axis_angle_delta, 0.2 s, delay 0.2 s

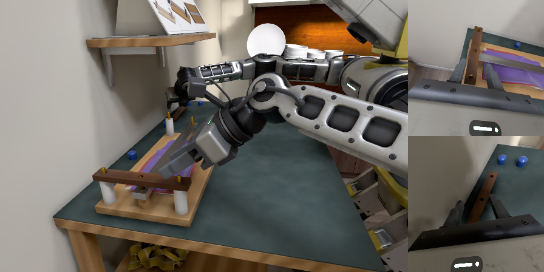R 693 -226 52, 44 -62 -64, -82 -58 0, 60. L 489 366 119, 80 -1 -61, -1 -100 0, 44. Base. Camera 335 738 342, 23 -89 -39, -97 -23 -3

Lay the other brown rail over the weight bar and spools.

right position: 0.0 0.0 0.0
left position: 1.0 -2.3 0.7; rotation: 0.00 0.97 0.23 2.0
